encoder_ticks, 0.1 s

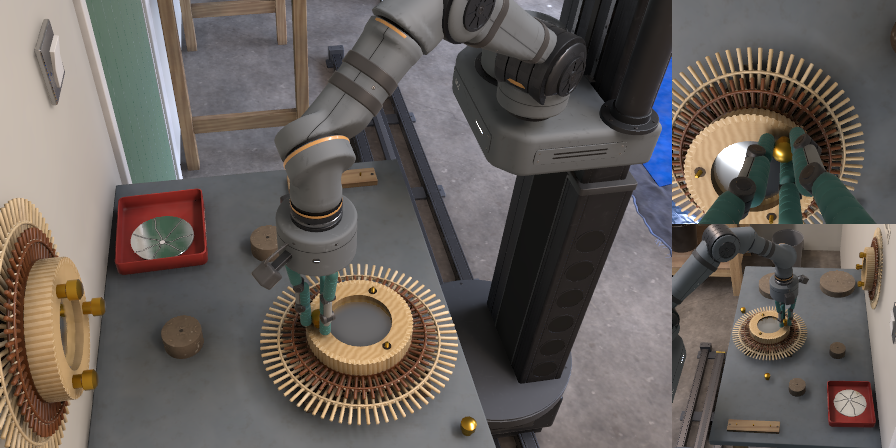R joints -74 42 45 83 -16 60 115, 466 385 99, 0 0 -100, 99 -15 0, 20. Torso joints 779. Camera 544 1011 886, -12 -71 -69, -99 16 0
1203,2522,2564,2998,1867,2729,3359,20,779

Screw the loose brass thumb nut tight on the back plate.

1184,2545,2571,2984,1865,2737,3546,35,779
